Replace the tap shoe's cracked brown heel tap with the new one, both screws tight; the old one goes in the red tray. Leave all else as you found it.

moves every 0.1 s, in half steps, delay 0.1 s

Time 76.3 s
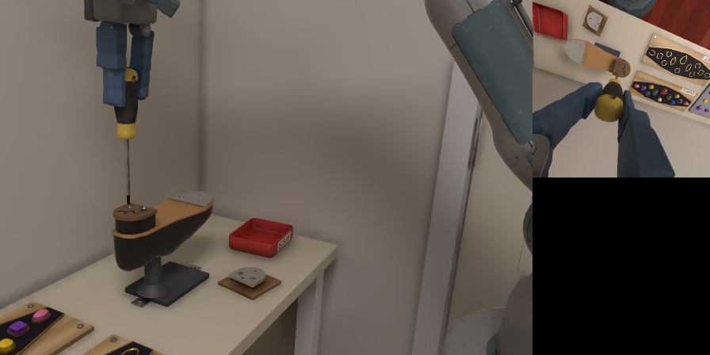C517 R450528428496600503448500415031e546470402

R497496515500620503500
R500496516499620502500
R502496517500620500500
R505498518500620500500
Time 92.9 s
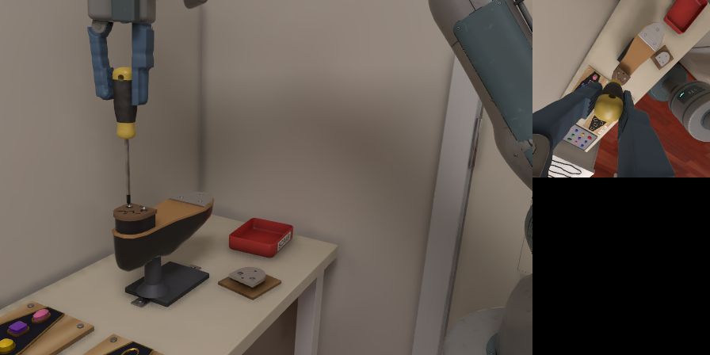C517 R457527430499600496598500478031e549469404

R490496490500620500500
R488496492498620501500
R487498498499620502500
R487498501497620501500
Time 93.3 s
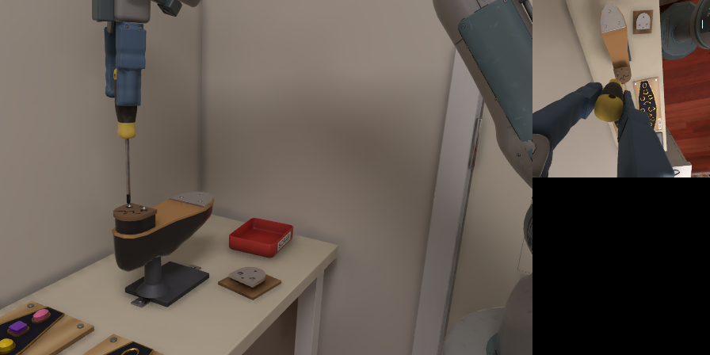C517 R454527428496600499544501410031e549469403

R487498504498620502500
R488496508498620502500
R490496511500620502500
R494498514501622502500
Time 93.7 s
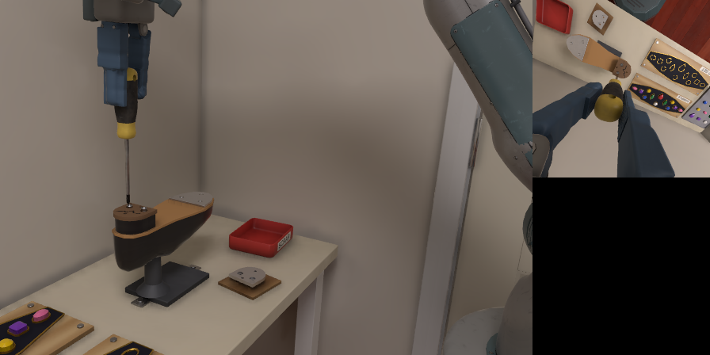C517 R451527428496600503458501409031e545471402

R497498515498622501500
R499496517499620502500
R505496518499620502500
R507496516500620502500
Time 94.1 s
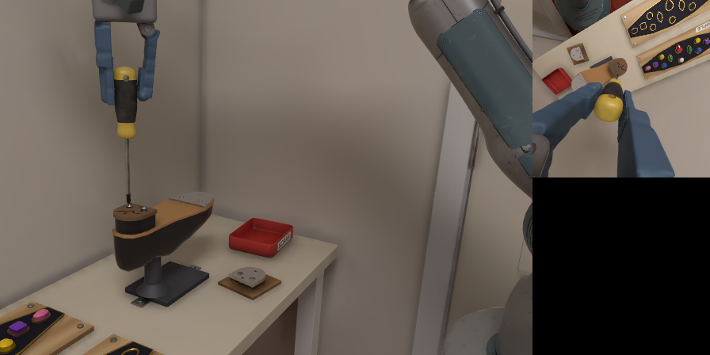C517 R449527432500600505401501487031e540475404

R512496514500620502500
R511498512502612500500
R510500507502570499500
R506504501500526500500
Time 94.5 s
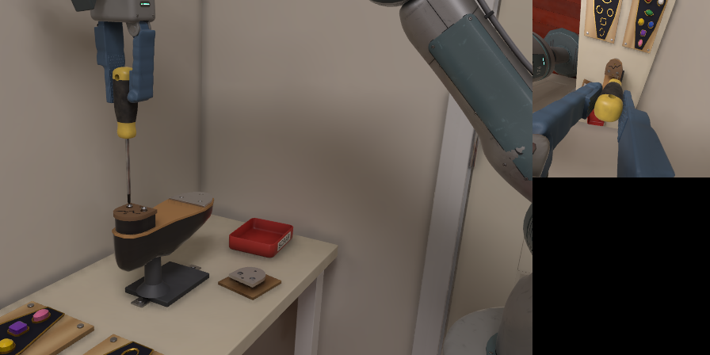C517 R450527434503600504419500559031e539476406

R504506499
R503508497500492500500
R499506493501450501500
R495506488500406500500
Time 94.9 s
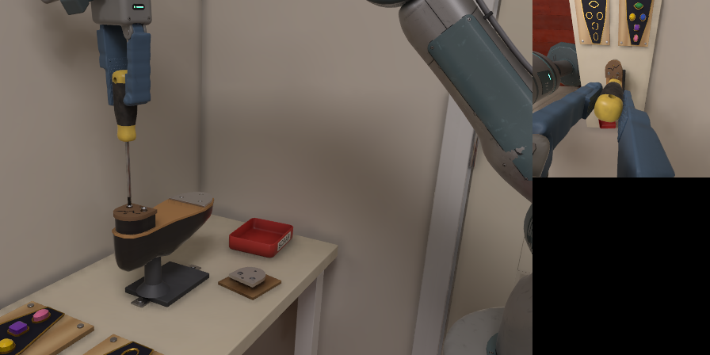C517 R451528434504600504423500564031e539476405

R496506486502384499500
R498506486499378498500
R504506487500378498500
R507506488500378498500
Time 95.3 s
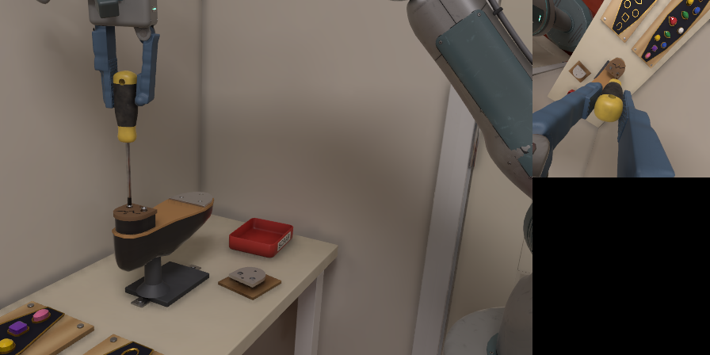C517 R450529431500600506401500485031e542473403

R509506488501378498500
R512506490501378498500
R514506493501378498500
R516506495502378499500
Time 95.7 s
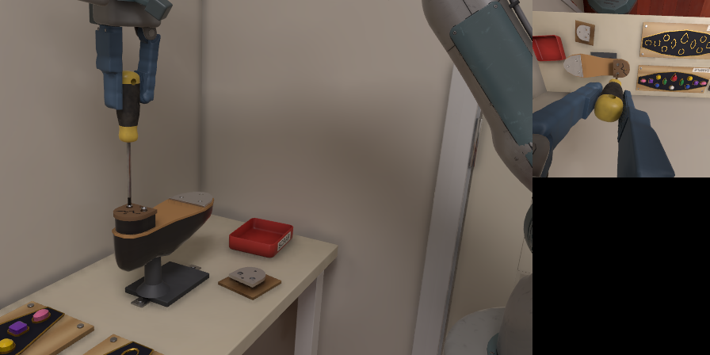C517 R451529429496600504441501419031e546471402

R517506499502378499500
R517506503502378500500
R516506506502378498500
R514506508504378499500
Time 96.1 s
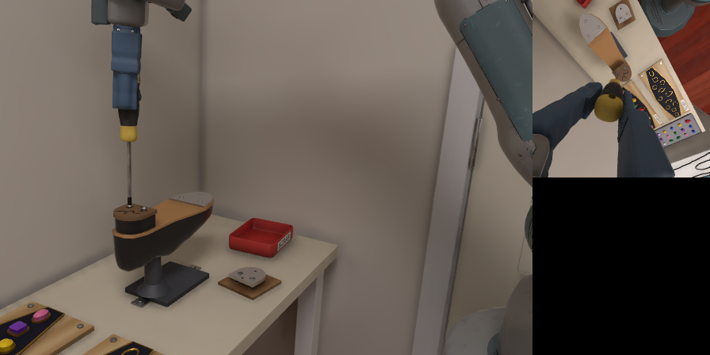C517 R454529428495600498536500407031e549469403

R512506511504378500500
R511506512503378500500
R507506515503378500500
R505506515503378501500
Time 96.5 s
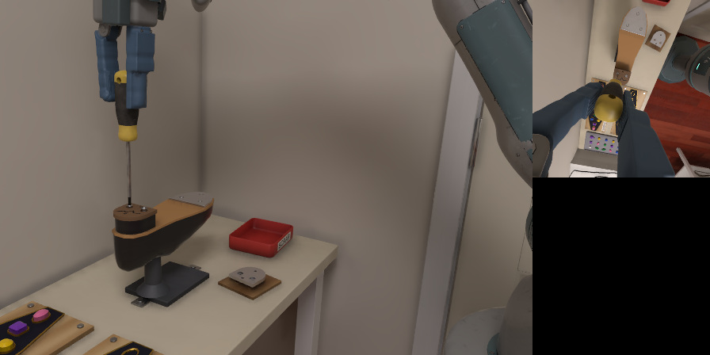C517 R456529430498600495591500460031e548469405

R501506516502378502500
R498506514502378502500
R497506514501378502500
R496506512501386503500
